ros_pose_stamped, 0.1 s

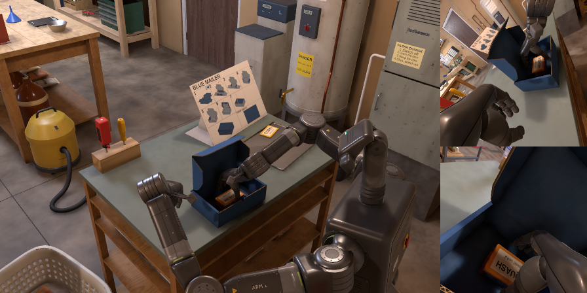R 534 -17 901, 3 -1 -100, 98 -20 3, 94, tips 15 -8 124, 22 101 126, 4 101 126, -13 101 122, -28 100 105. L 566 246 1008, 9 -8 -99, -35 93 -11, 24, tips 15 -27 125, 21 -66 126, 4 -66 126, -13 -67 122, -28 -69 109. Base. Camera -87 936 1874, 48 -68 -55, -81 -58 2
right_pose: {position: {x: 0.5342, y: -0.0174, z: 0.9005}, orientation: {x: 0.773, y: 0.634, z: 0.008, w: 0.011}}
right_gripper: {position: 0.0944}
right_thumb: {thumb_x: 0.0154, thumb_y: -0.0081, thumb_z: 0.1243}
right_index: {index_x: 0.0215, index_y: 0.1012, index_z: 0.1257}
right_middle: {middle_x: 0.0040, middle_y: 0.1014, middle_z: 0.1256}
right_ring: {ring_x: -0.0128, ring_y: 0.1012, ring_z: 0.1220}
right_little: {little_x: -0.0277, little_y: 0.0998, little_z: 0.1047}
left_pose: {position: {x: 0.5661, y: 0.2457, z: 1.0075}, orientation: {x: -0.179, y: 0.982, z: -0.049, w: 0.038}}
left_gripper: {position: 0.0240}
left_thumb: {thumb_x: 0.0153, thumb_y: -0.0269, thumb_z: 0.1249}
left_index: {index_x: 0.0206, index_y: -0.0659, index_z: 0.1256}
left_middle: {middle_x: 0.0041, middle_y: -0.0660, middle_z: 0.1256}
left_ring: {ring_x: -0.0126, ring_y: -0.0668, ring_z: 0.1219}
left_little: {little_x: -0.0280, little_y: -0.0695, little_z: 0.1092}
base: {forward: 0.0000, left: 0.0000, turn_left: 0.000}

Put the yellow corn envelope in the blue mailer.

right_pose: {position: {x: 0.5326, y: -0.0171, z: 0.9323}, orientation: {x: 0.773, y: 0.634, z: 0.008, w: 0.011}}
right_gripper: {position: 0.0941}
right_thumb: {thumb_x: 0.0155, thumb_y: -0.0083, thumb_z: 0.1246}
right_index: {index_x: 0.0214, index_y: 0.1012, index_z: 0.1259}
right_middle: {middle_x: 0.0041, middle_y: 0.1018, middle_z: 0.1255}
right_ring: {ring_x: -0.0128, ring_y: 0.1009, ring_z: 0.1219}
right_little: {little_x: -0.0280, little_y: 0.1012, little_z: 0.1040}
left_pose: {position: {x: 0.5662, y: 0.2459, z: 1.0075}, orientation: {x: -0.179, y: 0.982, z: -0.049, w: 0.038}}
left_gripper: {position: 0.0242}
left_thumb: {thumb_x: 0.0152, thumb_y: -0.0270, thumb_z: 0.1250}
left_middle: {middle_x: 0.0040, middle_y: -0.0668, middle_z: 0.1258}
left_little: {little_x: -0.0279, little_y: -0.0693, little_z: 0.1092}
base: {forward: 0.0001, left: 0.0000, turn_left: 0.000}
